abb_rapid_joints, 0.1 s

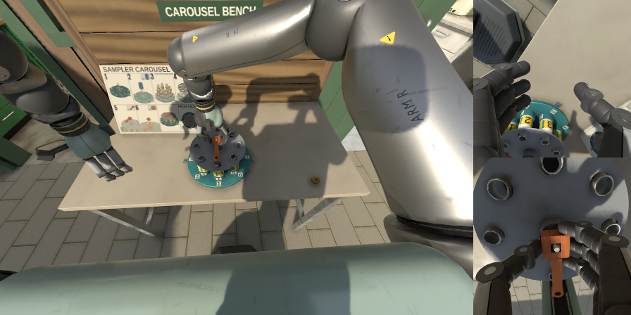R joints 118 -8 -120 78 -67 34 -99, 537 56 139, -1 -8 -100, 5 -100 8, 27, tips 0 -19 144, 23 16 146, 0 25 147, -23 17 145. L joints 144 62 -131 128 -83 22 1, 406 339 192, 0 1 -100, 84 55 0, 52, tips 0 36 145, 23 -34 147, 0 -34 146, -23 -34 146. Torso joints 719. Base. Camera 128 -1 586, 58 -4 -81, -6 -100 0
T_ROB_R: MoveAbsJ [117.8,-8.1,-120.1,77.5,-67.3,33.8,-98.9], vmax, fine, tool0;
T_ROB_R: g_MoveTo 26.5;
T_ROB_R: Set_thumb [0.0,-18.7,143.9];
T_ROB_R: Set_index [23.0,15.9,145.9];
T_ROB_R: Set_middle [0.0,25.5,146.9];
T_ROB_R: Set_ring [-23.0,17.1,145.0];
T_ROB_L: MoveAbsJ [143.9,62.4,-131.3,127.9,-83.4,22.2,1.3], vmax, fine, tool0;
T_ROB_L: g_MoveTo 51.5;
T_ROB_L: Set_thumb [0.0,35.7,145.1];
T_ROB_L: Set_index [23.0,-33.6,146.6];
T_ROB_L: Set_middle [0.0,-33.5,146.3];
T_ROB_L: Set_ring [-23.0,-33.6,146.4];
Set_torso [719.2];
Set_base [0.0,0.0,0.0];

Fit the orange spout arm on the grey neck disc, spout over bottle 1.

T_ROB_R: MoveAbsJ [117.0,-8.1,-120.3,77.6,-66.8,33.1,-98.6], vmax, fine, tool0;
T_ROB_R: g_MoveTo 11.8;
T_ROB_R: Set_thumb [0.0,-13.7,142.4];
T_ROB_R: Set_index [23.0,20.9,146.9];
T_ROB_R: Set_middle [0.0,13.0,143.4];
T_ROB_R: Set_ring [-23.0,16.7,145.5];
T_ROB_L: g_MoveTo 52.1;
T_ROB_L: Set_thumb [0.0,36.7,145.2];
T_ROB_L: Set_index [23.0,-33.7,146.5];
T_ROB_L: Set_middle [0.0,-34.0,146.7];
Set_base [0.1,-0.1,0.0];
